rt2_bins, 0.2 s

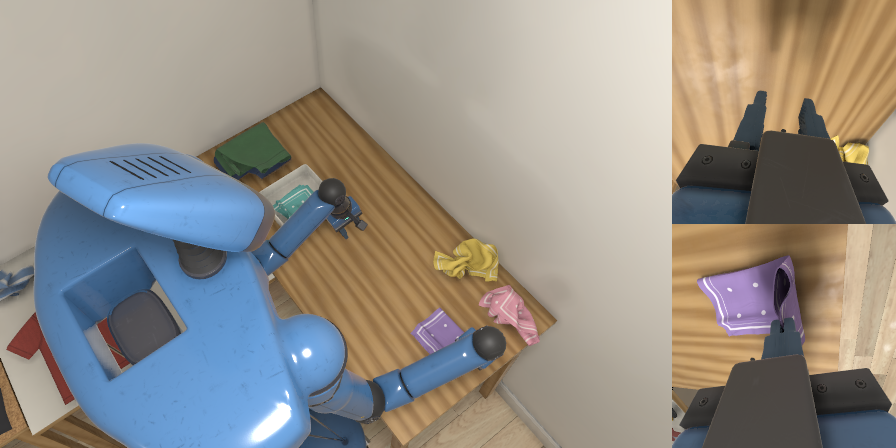R 494 -283 898, 9 22 -97, 2 -98 -21, 3. L 482 210 902, 20 -7 -98, 98 -6 20, 40. Base. Camera -26 -515 2378, 28 44 -85, 80 -60 -5

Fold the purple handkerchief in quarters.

0 128 139 130 107 125 127 255 128 128 128 128 128 128 147 128 128 128
